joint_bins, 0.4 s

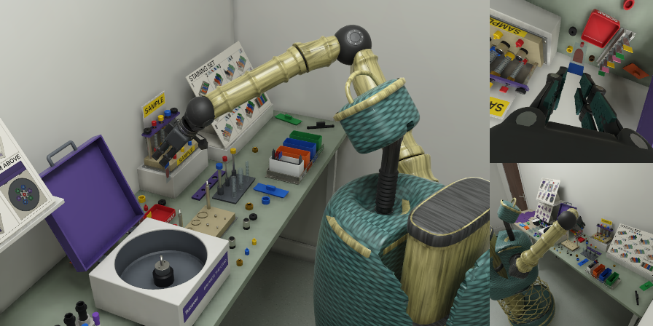R joints 136 13 62 103 -86 -49 64, 749 171 1026, 59 24 -77, -44 90 -5, 25. Torso joints 433. Base. Camera -598 977 1922, 66 -55 -52, -65 -76 -2

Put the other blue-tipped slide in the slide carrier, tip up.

144 161 121 155 131 119 114 49 127 128 128 128
